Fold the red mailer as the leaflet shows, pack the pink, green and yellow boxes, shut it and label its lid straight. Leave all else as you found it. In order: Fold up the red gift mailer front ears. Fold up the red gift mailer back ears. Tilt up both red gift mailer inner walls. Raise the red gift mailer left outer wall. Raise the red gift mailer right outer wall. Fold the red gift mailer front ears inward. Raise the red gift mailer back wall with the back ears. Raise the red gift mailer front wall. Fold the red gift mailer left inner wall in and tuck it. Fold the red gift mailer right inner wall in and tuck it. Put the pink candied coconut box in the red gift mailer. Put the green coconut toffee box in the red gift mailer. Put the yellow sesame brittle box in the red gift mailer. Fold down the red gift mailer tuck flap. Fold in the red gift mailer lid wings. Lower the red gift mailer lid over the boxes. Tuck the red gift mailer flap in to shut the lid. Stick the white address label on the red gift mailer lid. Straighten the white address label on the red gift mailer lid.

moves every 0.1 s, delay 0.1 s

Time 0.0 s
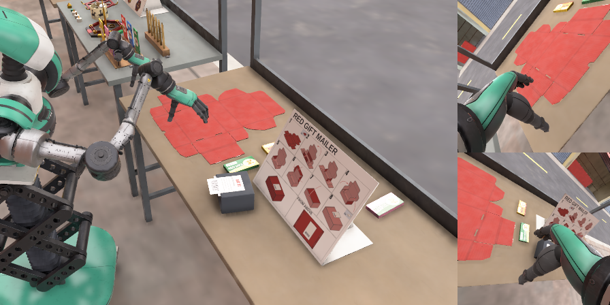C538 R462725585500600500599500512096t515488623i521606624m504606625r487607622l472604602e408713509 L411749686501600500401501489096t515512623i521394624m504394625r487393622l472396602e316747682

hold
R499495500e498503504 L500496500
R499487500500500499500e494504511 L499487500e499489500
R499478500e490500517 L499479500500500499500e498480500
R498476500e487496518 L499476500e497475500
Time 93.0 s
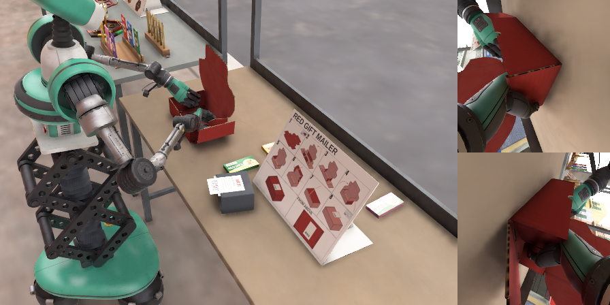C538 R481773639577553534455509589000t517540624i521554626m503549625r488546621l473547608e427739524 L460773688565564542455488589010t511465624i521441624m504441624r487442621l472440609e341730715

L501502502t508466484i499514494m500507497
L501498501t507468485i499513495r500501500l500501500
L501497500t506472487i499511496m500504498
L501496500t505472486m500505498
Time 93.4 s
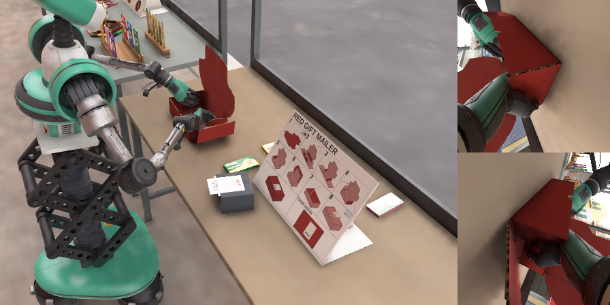C538 R481773639577553534455508589000t517540624i521554626m503549625r488546621l473547608e427739524 L460773688565563543454487588004t513462623i520443624m504443623r487442621l472440609e340730715

Lt505469485i500513495m500506498r500501500l500501500
Lt504469484i499514494
L501501500i499514494
Lt503469484m501506497
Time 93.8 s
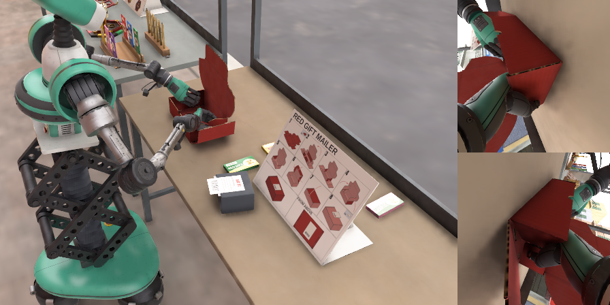C538 R481773639577553535455508589000t517541624i521554626m503549625r488546620l473547608e427739523 L460772688565562544454487588004t514462623i521443624m504443624r487443622l472442609e340730715

hold
hold
L500505501t501474488i500511496m500505498
L500510501t500478491i500508497m500503499
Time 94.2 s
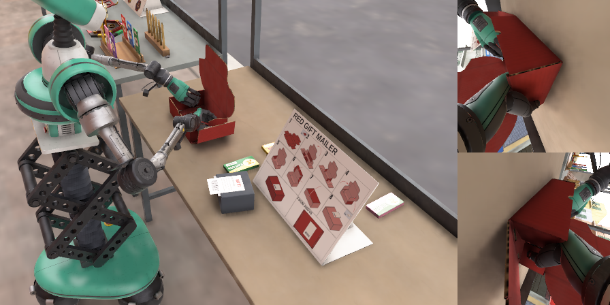C538 R481773639577553535455508589000t517541624i521554626m503549625r488546620l473547608e427739523 L460772689566562544454487588004t514462623i521443624m505443624r487443622l472442609e340730715

L499513501t500481492i500507497
L499517502t499483493i499505498m500502499
L499520502t503484494m500501500
L499521502t504485495i500504499
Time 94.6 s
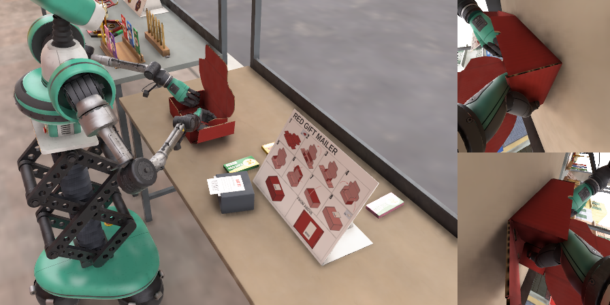C538 R481773639577553534455509589000t517541624i521554626m503549625r488546621l473547608e427739524 L460773688565562543454488588005t512463624i521443624m504443624r487444622l472442609e340730715

L499521503t504485495i500503499
Lt504486495
R502502502500500500500 L502502502500500500500
hold
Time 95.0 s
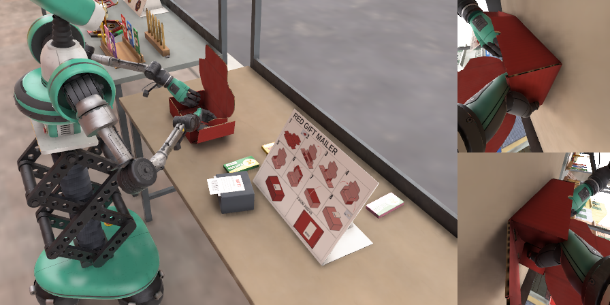C538 R481773639577553534455509589000t517540624i521554626m503549625r488546621l473547608e427739524 L460773688564564542454487588006t512464624i521443624m504443624r487444621l472442609e341730715

Lm500501499r500502499
R500502500
hold
Lt503487496
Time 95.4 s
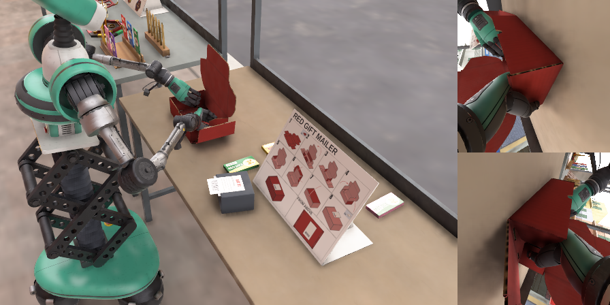C538 R481773639577553534455509589000t518541624i521554626m503549625r488546621l473547608e427739524 L461773689564564542454488588006t513463623i521442624m504442624r487444621l472442609e341730715

Lt502487496
L499506500501501498500t502488496i500503499r500501500
L498512501501503495500m500501500
L497516501501504494500
L496520502t503487496
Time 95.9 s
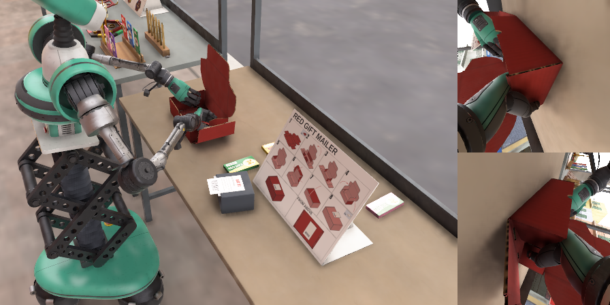C538 R481773639577553534455509589000t518541624i521554626m503549625r488546621l473547608e427739524 L461772689566562541455489589006t514464624i521443624m504443624r487444621l472442609e340729715

L497522503
Rt502532483m502491494
L497520503
hold
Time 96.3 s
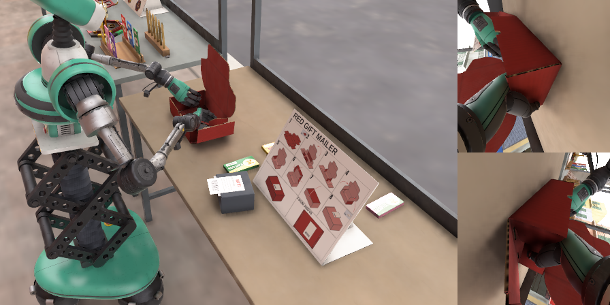C538 R481773639577553534455508589000t518541624i521554626m504549625r488546621l473547608e427739524 L461773688566563541456489589006t512464624i521443624m504443624r487445621l472442609e341729715

hold
L497521503
Lt504489497i500501500m500499500
L497522503t504491497i500499500
Lt504492498
Lt504493498i500499500
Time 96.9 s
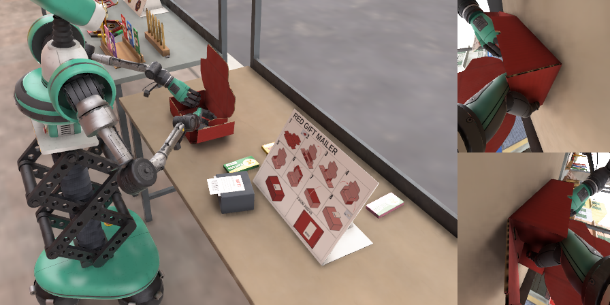C538 R481773639577553534455509589000t518540624i522554626m507550625r488546621l473547608e427739524 L461773688566563541456489589007t512464624i521443624m504443624r487445621l472442609e341729716

Li500499501m500499501
hold
L497520504502503494500
L497520504501504494500t503491498
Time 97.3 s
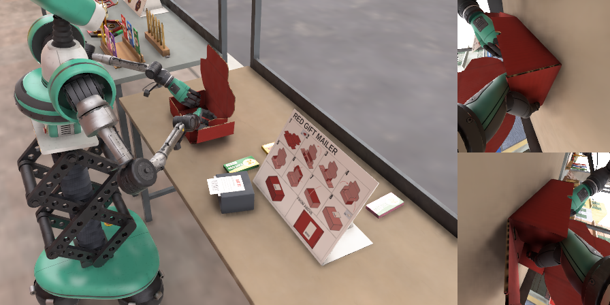C538 R481773639577553534455509589000t518540624i522554626m507550625r488546621l473547608e427739524 L461773688566564540456489589009t512465624i521441624m504441625r487445621l472442609e341729716

L497519504500506493500
L497519504499507493500
L497518505499506493500m500500499
hold
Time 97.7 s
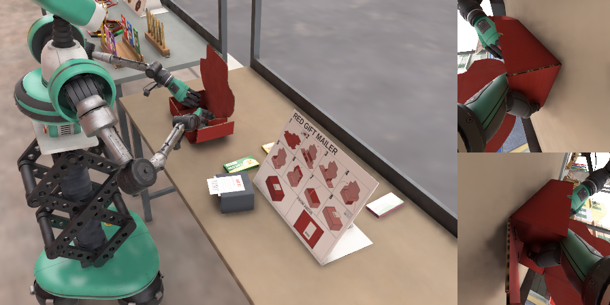C538 R481773639577553534455508589000t519540624i522554626m507550625r488546621l473547608e427739524 L461773688568564537459491591011t513468625i521441625m504441625r487445621l472442609e341727717

L497519505500505494500
Rm498489493r501496498
hold
Ri498480491m499490494
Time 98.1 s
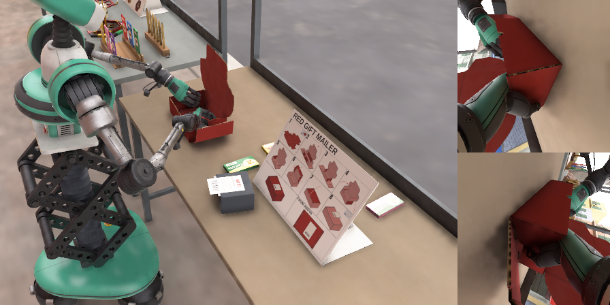C538 R480773639577554534455508589000t518541624i522554626m506550625r488546621l473547608e427739524 L461773689568563536458493591011t513467625i521441625m504441624r487445621l472442609e341727717

Rm502494496
hold
Ri500479490m500491495
hold
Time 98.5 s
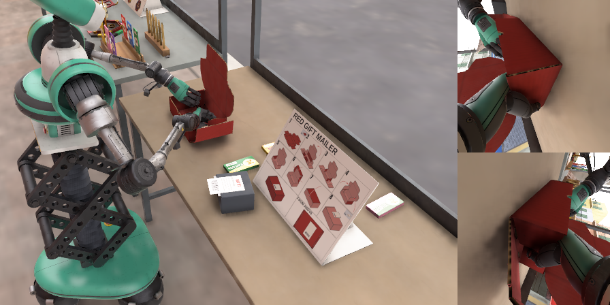C538 R480773639577554534455509589000t518541623i519554626m505551625r488547621l473548608e427739524 L461773689568563536458493591011t513467625i521441625m504441624r487445621l472442609e341726718

hold
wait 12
Rt501530484i499480490m499490495r501495497
hold
hold
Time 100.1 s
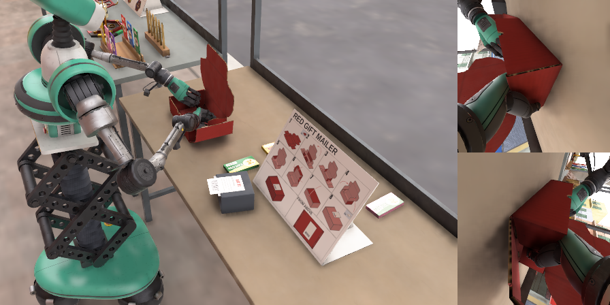C538 R480773639577554534455509589000t518541624i520554626m504550625r489547621l473548608e427739524 L461773689568563536459493591011t513467625i521441625m504441624r487445621l472442609e341726718

Ri500479490m502494497r500495497
Rt501530484m502495498
hold
Ri499480490m501493496
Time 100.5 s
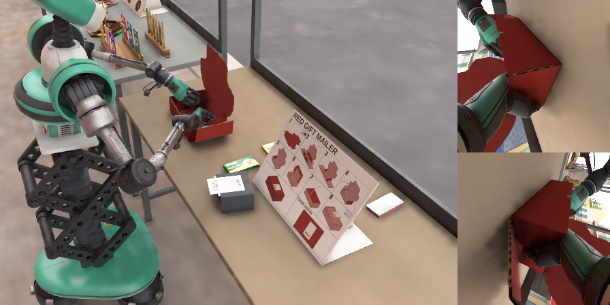C538 R480773639577554534455509589000t518541623i520554626m503550625r488547620l473548608e427739524 L461773689568563536459493591011t513467625i521441625m504441624r487445621l472442609e341726718

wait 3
Rt500530484i498481491
hold
Lt502492498m500499501r500498500l500498500
Ri499479490m501492496r502494497 Lt502498499i500498500m500498501r500495500l500496500
Lt502501500i500497501m500497501r500493500l500494500
hold
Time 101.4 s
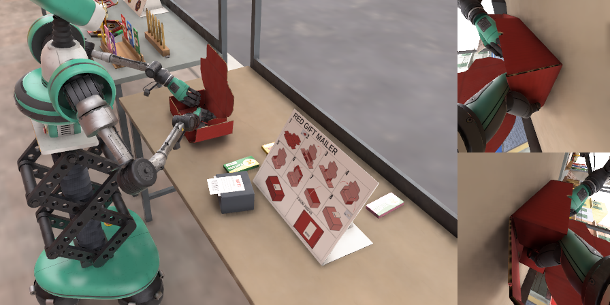C538 R480773639577554534455509589000t518542623i520554626m504550625r488547620l473548608e427739524 L461773689568563536459493591012t513468625i521441625m504440625r487443621l472440609e341726718

Rt499530484i497481491r500495497
L497517502t502500499i500498500m500498500r500497500l500497500
Ri496482492m500492495 L498511501501502496500t502500499i500497500m500497500r500497500l500497500
L499503500502499498500t502499499i500498500m500498500r500498500l500498500
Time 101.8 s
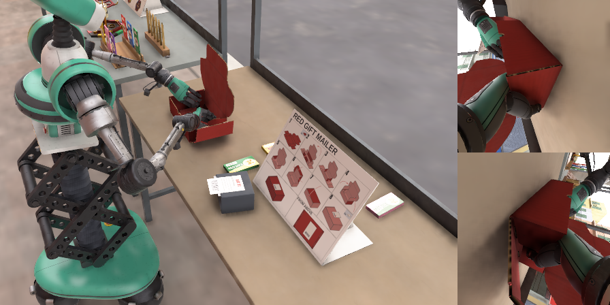C538 R480773639577553534455508589000t519541624i524554626m504550625r488547620l473547608e427739524 L461773688569564534460493592018t514471625i521438626m504438625r487437621l472435609e341726718

Ri495484493 L500496500502499497500t502502499i500496500m500496500r500496500l500496500
Rt495532484i492487494m501496498 L500489499l500497500
L500482498t500506499i500495500m500495500r500495500l500495500
Ri494483492r502496498 L499482498i500496500m500496500
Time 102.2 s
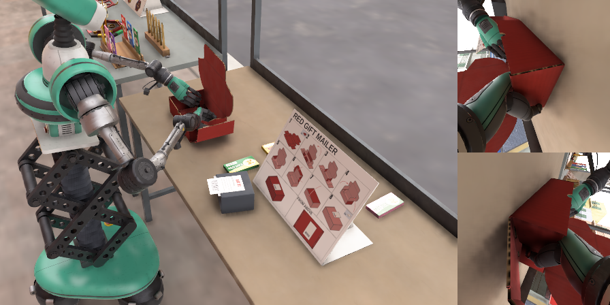C538 R481773640577553534455508589000t521541624i526554626m503549624r487546620l473547608e427739524 L460771689568563537459492591024t516473624i521434625m504434625r487433621l472431609e340726718

Rt496529485i495479490m501492496r502494497 L499489499t499503501
hold
Ri494480491r501495497
hold
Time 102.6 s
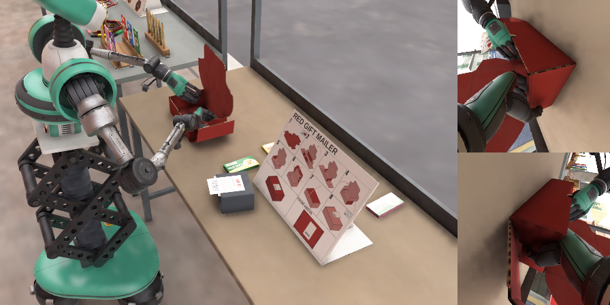C538 R481773639577554534455509589000t520542624i525555626m503550625r488547620l473547608e427739524 L460766688569562537459492591032t516477624i521430626m504430625r487430621l472428609e339725719

R502503499500500500500t497522489i496484493m501495497r501496498 L500499500t499499500m500501500
R502501499t498508497i498495498m500498499r500499500 L497491500
R501498499t499500500i499501500m500501500r500501500 L493481501m499500500
R502494498t499500500i499502500m500502500l500502500 L490474499m500499500
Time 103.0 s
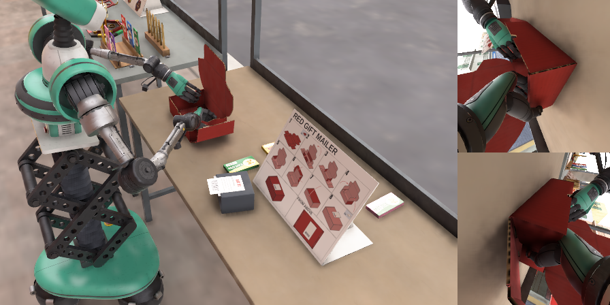C538 R481773639577554534455509589000t521541624i526555626m504550624r488547620l473547608e427739524 L460765688569562537459492591031t515476624i521430626m504431625r487430621l472428609e339724719

R502489497i499500500m500501500l500501500 L490473496499498501500t500501500i500499500r500499500l500499500
R501479495t499500500i500501500r500500499l500502500 L495481492494493505500
R499467494t499497500i500504500m500503500r500503500l500504500 L501490488489488509500t500502500m500499500r500498500l500498500
R498456493t496490500i499509500m500513501r499518502l499514501 L505496486486486511500i500499500
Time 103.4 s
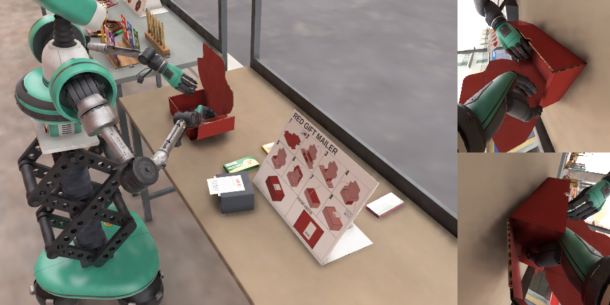C538 R481768638577554534455509589000t521539624i525557626m503552625r488549620l473549608e429737522 L456755686566565537456494589032t515477624i521429626m504430625r487429621l472427609e337721721

R499453493500500502500t494486499i499509499m500513500r499516500l499517501 L506496487485485511500t500502500i500499500m500498500r500498500l500498500
R502465488501501511500i498506499r500512500 L505496487485485511500i500499500
R506479482503502520500t497496500i497503499m501504500r500505500l500508500 L505496487486484511500i500498500m500498500
R509488479503503525500i498501500r501502501 L505497487486484512500
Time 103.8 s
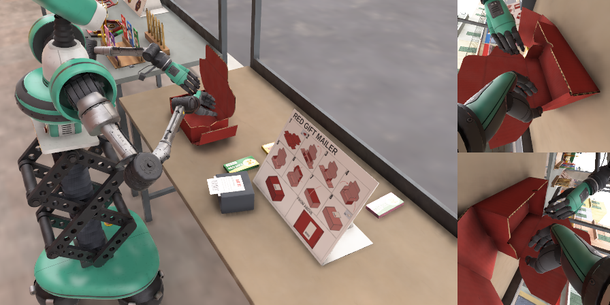C538 R481751635574558534455506589023t516527624i524565625m503565625r487565621l472565609e433730518 L457754681547581534438503579035t515478624i521428626m504428625r487427621l472425609e345726717

R510490479503503526500 L505497488485485512500t500501500m500499500r500499500l501498500
R510490479503503526500e502488493 L505497488485485511500i500499500m500499500
R509490479504503526500t500501500 L505497488486485511500t500502500i500499500m500499500r500498500
R509490479504503527500 L505497488486485511500m500499500l500499500
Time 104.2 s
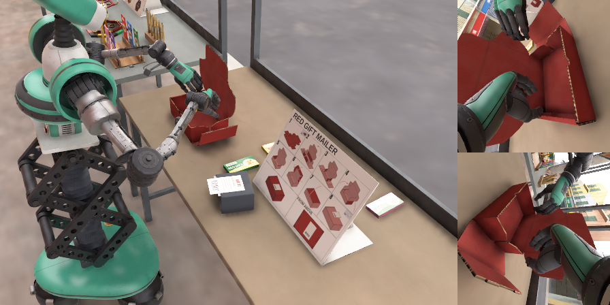C538 R484747626551579535460486590024t515527624i522566625m504566625r488567622l472568609e435722513 L459754675526594523422506562038t514479624i521427626m504427625r487426621l473424609e354730713

R510490478503503527500 L505500488486485511500t501503500i500498500m500498500r500498500l500498500
R510490479503502526500 L505510488486486510500m500498500r500498500
R510492478503502526500 L505523488488488509500i500498500m500498500l500498500
R511498475505502525500 L505541490493492506500t500503500i500497500m500497500r500497500l500498500
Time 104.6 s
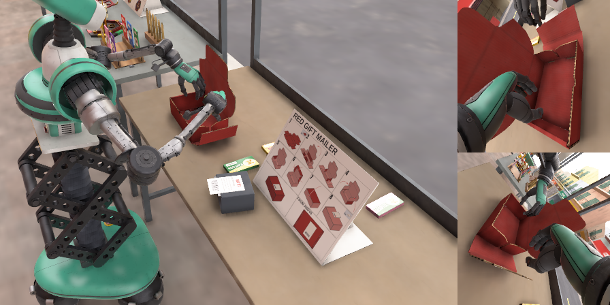C538 R486743617520590538472468590024t515528624i522566625m504566625r488567622l472568609e436720513 L460754670507599507410504543042t515482624i521425626m504425625r487424621l473422609e361732709

R513507470507502523500 L504551492t500502500i500498500m500498500
R516524463509501516500 L502548495
R516542464510500508500 L501536498500500499500
R504564492507500502500 L500525499
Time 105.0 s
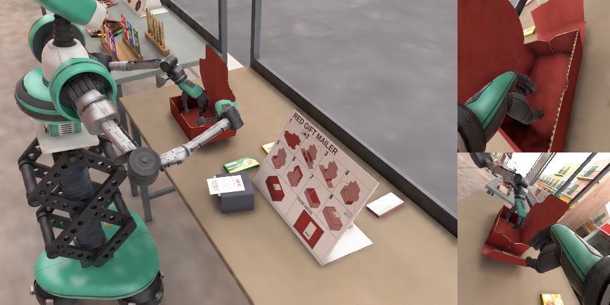C538 R491746605493588547486452587024t515528624i522566625m504566625r488567622l472568609e434722513 L461772666501600501407501536046t515484624i521423626m504422625r487422621l473420609e360738703

R490574522e491531522 L500518501
R488554527e496521517 L498518501
R496522513
Lt501498501
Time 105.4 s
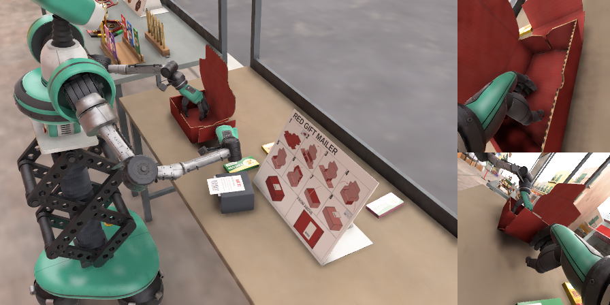C538 R489769607491584553487446583024t515528624i522566625m504566625r488567622l472568609e431733519 L462776666502600501407502536048t514486624i521423625m504422625r487421621l473420609e360739702

Lt501497501
R501501501
R501499503 Lt501496501i500499500
R502493509
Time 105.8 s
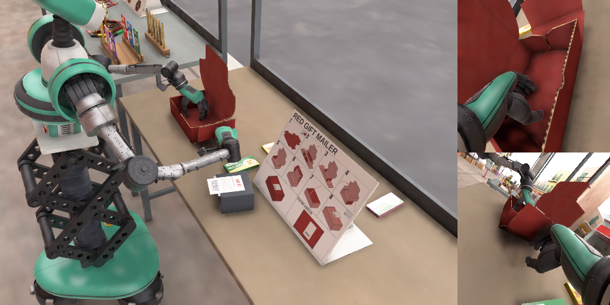C538 R489771608492585553487447584024t515528624i522566625m504566625r488567622l472568609e431733519 L462776666502600501407501536048t514486624i521423625m504422625r487421621l473420609e360739702

R501485516501499501500t500498500i499501500m500502500r500501500l500502500
R497480522504499501500 Lt501496500
R492479525508500502500t500497500i500503500m500504500r500503500l500504500
R487481530513500502500m500504500 Lt502495500
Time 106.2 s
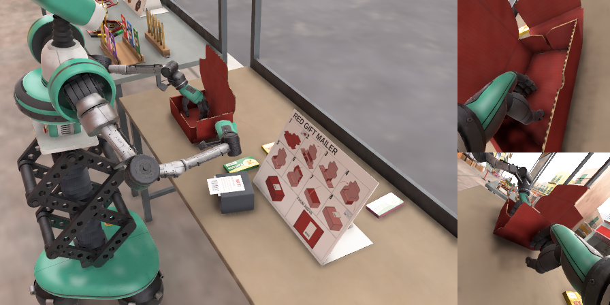C538 R488766613491583554486445582026t515526624i521567625m504566625r488568622l472569609e432733521 L462776666501600501407501536048t514486624i521422625m504422625r487421621l473420609e361739702

R485486534518499504500t500497500i500504500m500503500r500503500l500503500
R488494534520497507500i500505500
R492501530518495507500t500497500i500507500m500502500r500503500l500503500
R495503524506496498500t500496500i500508500m500503500r500503500l500503500 Lt502494501
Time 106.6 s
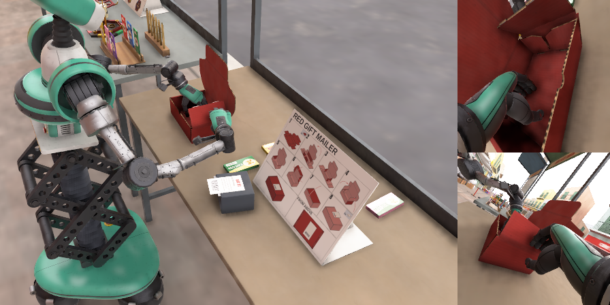C538 R482759626486568572489427567031t515524624i521569625m504570625r488571622l472573609e429740528 L462776666502600501407501536048t514485624i521422625m504422625r487421621l473420609e361739702

R495503518493499488500i500507501m500503500r500503500l500503500e505495498
R496503513485503481500i500503500m500503500l500502500e506487483
R496504510483506478500i500499500
R497506509482506476500i500497500 Lt502494500
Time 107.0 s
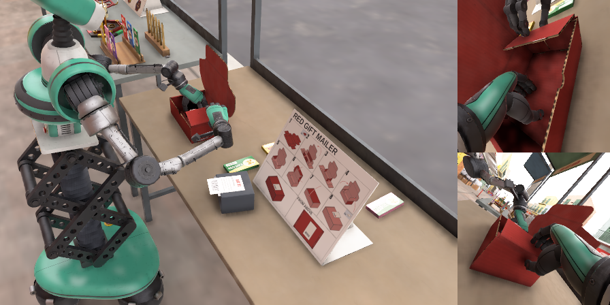C538 R480760634493572569478431569041t515520624i521577625m504573625r488574622l472576609e430740530 L462776666501600501407501536048t515485625i521422625m504422625r487421621l473420609e361739702

R498507509482506476500i500501500r500498500l500498500
R498508507482505476500t501509499i500498500m500498500r500496500l500496500
R498508505482504476500 Lt503493500
R499509505481503475500
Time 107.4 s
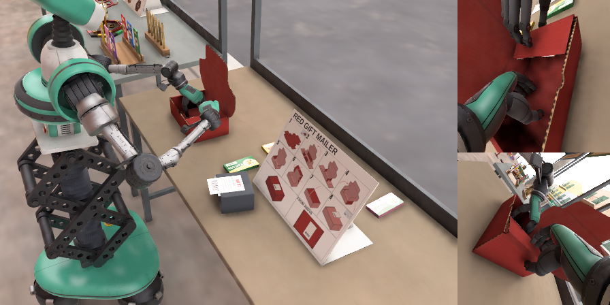C538 R479762636525584548466461586042t514519624i521577625m504574625r488573622l472575609e433734523 L462776666501600501407501536048t514485625i521422625m504422625r487421621l473420609e361739702

R500508505480501476500t501506499i500497500
R501509505479500477500t501506499 Li500501501
R503509504480499478500t501508499i500496500m500498500r500498500l500498500
R506509503482496478500t500509499i500496500
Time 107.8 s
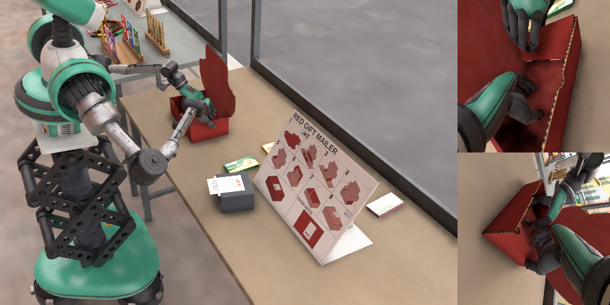C538 R479764636551582527461494592036t515523624i521574625m504572625r488570622l472573609e437731525 L462776666501600501407501536048t514485625i521422625m504422625r487421621l473420609e361739702

R508509501488494479500t500510498i500495499m500497499 Li500501500
R509511497504496486500t499511498i500495499m500497499r500498500l500498500
R509513494518498495500t499511498i500494499m500497500
R508514495516499499500t499511498i500494499m500497500 Lt503493500
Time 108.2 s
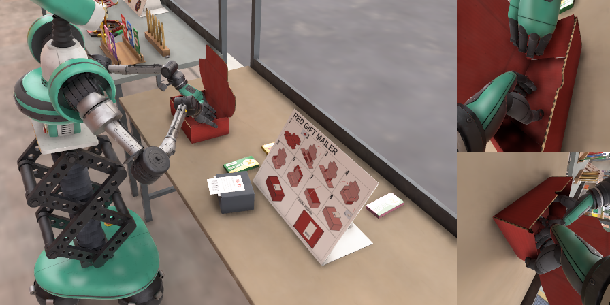C538 R481767636574565518459521589028t516527623i521571625m504569624r488568622l472571609e437732526 L462776666502600501407501536048t515485625i521422626m504422625r487421621l473420609e360739702

R508514498t501510498i500494499m500497500r500498500l501498500
Rt502510498i500492499m500496500r500497500l501497500
R506509501t502511497i500491498m500497499 Lt504493499
Rt502512496i500491498m500497499r500498500l500497500 L499518502i500502499
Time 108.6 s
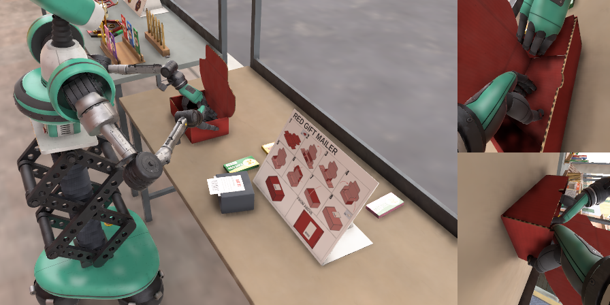C538 R483770635575560528459508591020t514532623i520569624m504566624r488566622l472569609e433732521 L462776666502600501407501536047t515484624i521422626m504422625r487421621l473420609e360739702

Rt503514496i500490498m500497499r500498500 Lt504493500
Rt503515495
Rt503516495i500489498m500497500 Li500502500
Rt503518494i500488497m500497499l500499500
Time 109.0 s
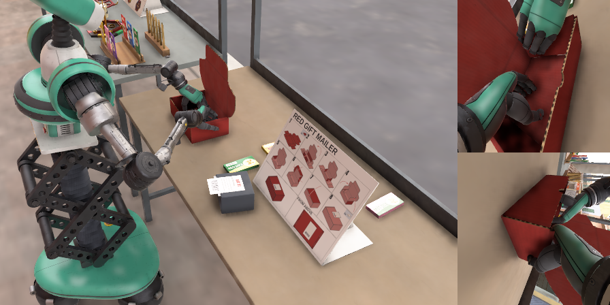C538 R483770635575560528459508591017t513533623i520567624m504563624r488563622l473565609e433732521 L462776666502600501407501536047t515484624i521423625m504422625r487421621l473420609e360739702

R505508500t504519494i500489498r500499500 Li500499500
R506512499m500497499l500499500
R507516499498502500500t504516495i501491498m500498499l500499500
R507520499497503500500t504512497i501493499
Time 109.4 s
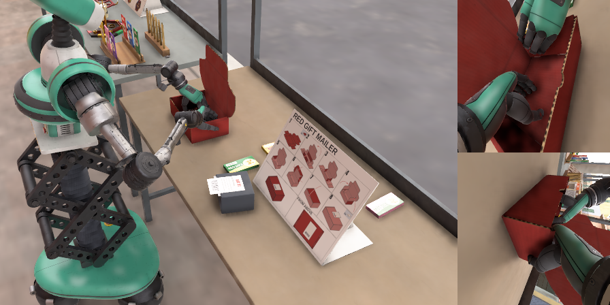C538 R483770635575560529459508591015t513534623i520566625m504562624r488562622l473564609e433732521 L462776666501600501407501536047t515484624i521423625m504422625r487421621l473420609e361739702

R507522499496503501500t505509497i501495499m500499500 Li500499501m500501500
R506522499t504509497i500497499m500501501
R505523498t503508498
Rt503509498i500498500m500500501r500498500l500499500
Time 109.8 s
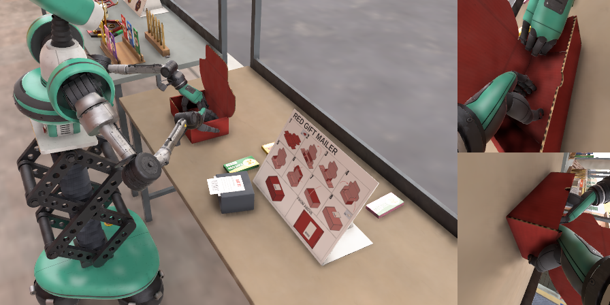C538 R483772635576561525461510592012t513535623i521562624m504560623r488562622l472564609e432734522 L461776666502600501407501536046t515483624i521422625m504422625r487421621l473420609e360739702

R506520498
Rt504509498 Lt504495501
Ri500499500l500499500
hold
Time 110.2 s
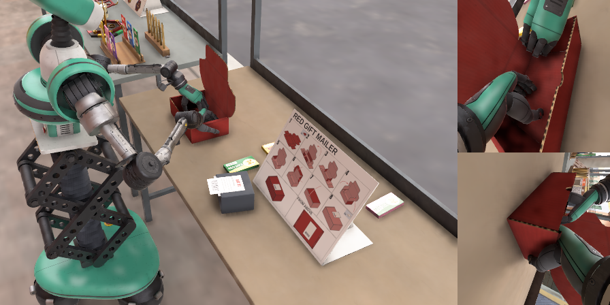C538 R483774635574563523462511592012t512534623i521561624m504561624r488560622l472563609e433734523 L461776666502600501407501536046t515483624i521422626m504423625r487421621l473420609e360739702

Rt503508498 Lt504496500
R507515498t504517494i500495498m500498499
R506510498t506528488i499489496m500495498 Li500500499
R506506499t506531486i499487495m500494497 Lt503497500
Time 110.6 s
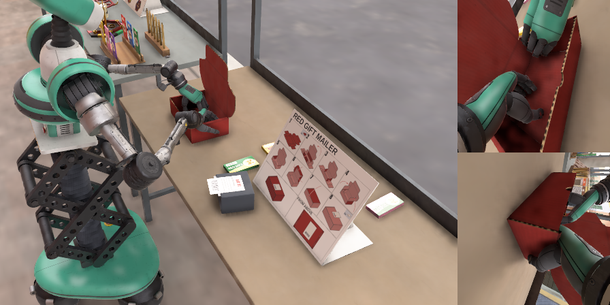C538 R483774634574564523462511592012t513534623i521561624m504561624r488560622l472562609e433734523 L461776666502600501407501536045t515483625i521422626m504423625r487421621l473420609e361739702

R506502499t506531486i499488496m500494498r500498500l500499500
R505499500t505530485i500489496l500498500
R505498500m500494498r500497500l500497500 Lm500499500
Rt504530485i500486495m501493498r500497500l500497500 Li500499501
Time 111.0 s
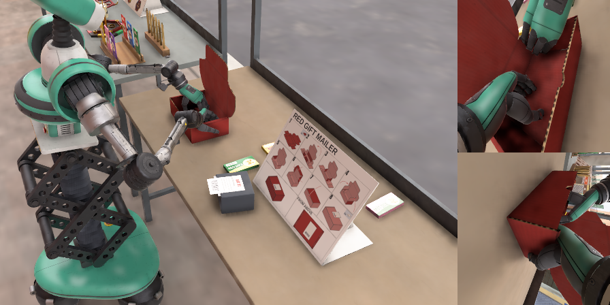C538 R483773634575563521463513592004t515539623i520558623m504557623r488559622l472561609e432734523 L462776666501600501407500536046t516484624i521423625m504423625r487421621l473420609e361739702

Rm501492497
Rt503530485i499485494 Lm500499501
Rr500495498l500499500
Rt502530485r500494498
